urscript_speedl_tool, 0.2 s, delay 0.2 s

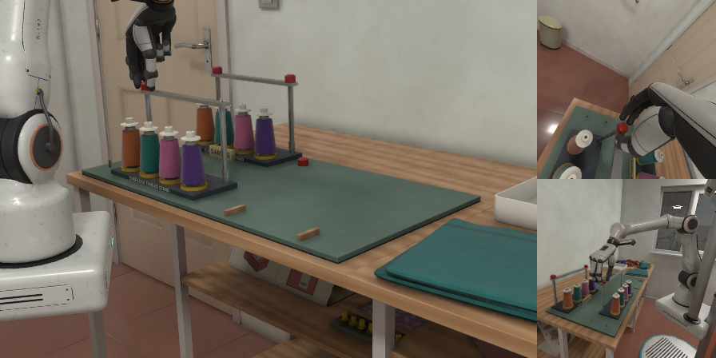R -296 243 1699, 1 100 0, -46 1 89, 34, tips 21 39 177, 34 94 178, 9 94 178, -14 57 94, -30 56 85. Base. Camera 466, -1 28 96, 100 3 0

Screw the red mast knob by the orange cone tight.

speedl(in_tool([-0.002, -0.002, 0.001, 0.02, -0.02, -1.61]), a=5)
rq_move(192)
set_thumb([0.000, 0.000, 0.000])
set_index([0.000, 0.000, 0.000])
set_middle([0.000, 0.000, 0.000])
set_ring([0.000, 0.000, 0.000])
set_little([0.000, 0.000, 0.000])
set_base([0.000, 0.000, 0.00])
